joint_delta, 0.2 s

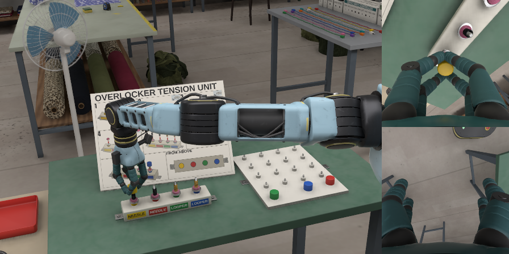R joints -2 119 18 122 -57 87 127, 360 -307 279, 0 0 -100, 0 100 0, 112, tips 19 -66 131, 19 66 131, -19 66 131, -19 -66 131. L joints 52 99 -71 61 -76 77 -167, 279 718 92, 0 0 -100, -62 -79 0, 0, tips 19 4 131, 19 -7 132, -19 -5 131, -19 7 131. Torso joints 721. Base. Camera -801 492 770, 90 5 -42, 3 -100 -5

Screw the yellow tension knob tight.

R499500500500500500500500 L498498503498500501560500t500496497i500508496m500507496r500492496 B500500500
